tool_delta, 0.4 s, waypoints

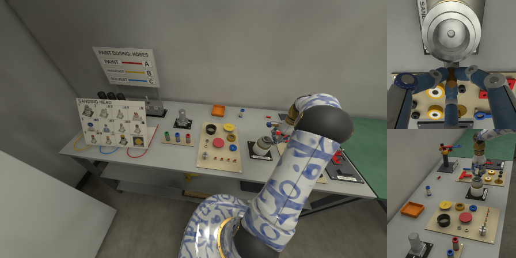R 476 582 453, 1 100 1, 62 -1 78, 10, tips 0 -13 146, 12 7 145, -11 6 145. Base. Head 9 47. Camera 1562, 0 73 68, 100 0 0

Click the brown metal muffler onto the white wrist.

R500500499500500500502t500498500i502501500m499501500 B500500500 E499499
